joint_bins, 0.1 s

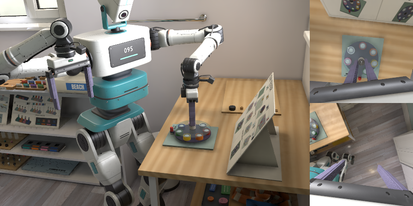R joints 170 83 -131 128 -59 115 -132, 262 -359 304, 0 0 -100, 0 -100 0, 128. L joints 96 31 -104 108 -89 78 -61, 416 106 81, 0 0 -100, 69 -73 0, 25. Torso joints 334. Base. Camera 1287 -889 748, -68 61 -40, 69 72 -7

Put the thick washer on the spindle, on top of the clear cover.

128 128 128 128 128 128 128 255 128 128 128 128 128 128 128 33 128 128 128 128
